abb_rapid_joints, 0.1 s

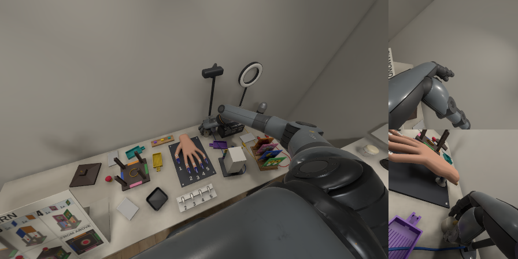R joints 29 55 -46 71 109 -43 -73, 581 -316 826, 11 7 -99, 47 87 11, 32, tips 17 20 124, 25 69 125, 6 69 125, -13 40 66. L joints -41 23 59 136 -88 43 -107, 370 432 1306, 84 -53 5, -53 -81 25, 96, tips 17 13 122, 29 -106 123, 6 -107 125, -18 -107 121. Torso joints 776. Base. Head -23 51. Camera 120 -30 1525, 58 -25 -78, -40 -92 0
T_ROB_R: MoveAbsJ [29.1,55.3,-45.6,71.4,108.7,-42.7,-73.1], vmax, fine, tool0;
T_ROB_R: g_MoveTo 32.3;
T_ROB_R: Set_thumb [17.2,20.2,123.9];
T_ROB_R: Set_index [25.5,68.7,125.2];
T_ROB_R: Set_middle [5.6,69.2,124.8];
T_ROB_R: Set_ring [-13.1,39.9,66.2];
T_ROB_L: MoveAbsJ [-40.6,22.8,59.0,136.1,-88.4,42.6,-107.1], vmax, fine, tool0;
T_ROB_L: g_MoveTo 96.0;
T_ROB_L: Set_thumb [16.8,12.6,122.0];
T_ROB_L: Set_index [29.1,-105.9,123.5];
T_ROB_L: Set_middle [5.6,-106.9,124.6];
T_ROB_L: Set_ring [-18.0,-107.0,121.0];
Set_torso [775.8];
Set_base [0.0,0.0,0.0];
Set_head [-23.5,50.9];

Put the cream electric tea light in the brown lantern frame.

T_ROB_R: MoveAbsJ [29.1,55.3,-45.6,71.3,108.7,-42.8,-73.1], vmax, fine, tool0;
T_ROB_R: g_MoveTo 17.3;
T_ROB_R: Set_thumb [17.2,29.2,122.9];
T_ROB_R: Set_index [25.5,65.7,124.2];
T_ROB_R: Set_middle [5.6,66.2,123.8];
T_ROB_R: Set_ring [-13.1,40.9,65.2];
